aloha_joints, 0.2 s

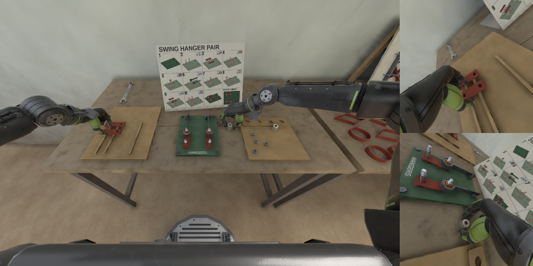R joints 105 42 -122 93 115 -33 -24, 527 -141 9, 1 -1 -100, 50 86 -1, 32, tips 15 23 124, 23 70 125, 6 70 125, -10 40 66, -21 39 60. L joints 112 81 -119 110 67 -48 38, 483 400 36, 3 0 -100, -100 0 -3, 21, tips 15 -21 125, 15 -72 125, 6 -43 74, -10 -40 66, -21 -39 60. Torso joints 329. Base. Head 0 50. Camera 99 1 464, 64 0 -77, 0 -100 0
[1.949, 1.417, -2.083, 1.913, 1.176, -0.842, 0.658, 0.22, 0.015, -0.021, 0.125, 0.015, -0.072, 0.125, 0.006, -0.043, 0.074, -0.010, -0.040, 0.066, -0.021, -0.039, 0.060, 1.833, 0.738, -2.126, 1.627, 2.008, -0.577, -0.415, 0.33, 0.015, 0.023, 0.124, 0.023, 0.070, 0.125, 0.006, 0.070, 0.125, -0.010, 0.040, 0.066, -0.021, 0.039, 0.060, 0.329, 0.000, 0.000, 0.000, -0.001, 0.871]

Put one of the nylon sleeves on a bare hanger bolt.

[1.949, 1.417, -2.083, 1.913, 1.176, -0.841, 0.658, 0.22, 0.015, -0.021, 0.124, 0.015, -0.072, 0.125, 0.006, -0.043, 0.074, -0.010, -0.040, 0.066, -0.021, -0.039, 0.060, 1.833, 0.738, -2.125, 1.627, 2.008, -0.577, -0.414, 0.25, 0.015, 0.028, 0.124, 0.023, 0.066, 0.125, 0.006, 0.066, 0.125, -0.010, 0.040, 0.066, -0.021, 0.039, 0.060, 0.329, 0.000, 0.000, 0.000, -0.001, 0.871]
